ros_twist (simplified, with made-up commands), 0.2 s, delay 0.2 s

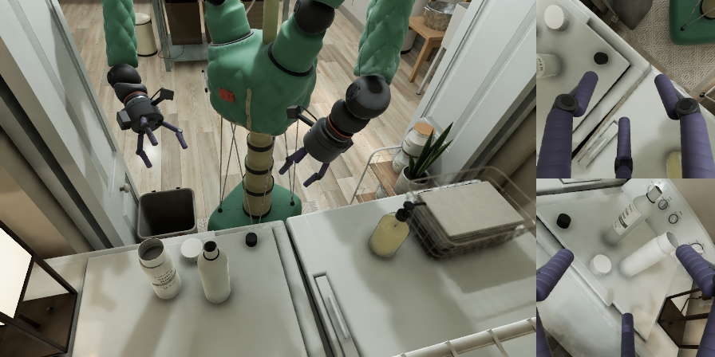R 590 80 226, 38 86 -35, 41 19 89, 102. L 461 380 235, 14 -39 -91, -93 -36 1, 64. Camera 930 556 754, -59 -31 -75, -53 85 6

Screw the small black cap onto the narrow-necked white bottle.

right_twist: {linear: {x: 0.096, y: 0.120, z: -0.163}, angular: {x: -0.64, y: -1.05, z: -0.20}}
right_gripper: {position: 0.102}
left_twist: {linear: {x: 0.121, y: -0.072, z: -0.174}, angular: {x: 0.51, y: 0.04, z: -0.64}}
left_gripper: {position: 0.064}
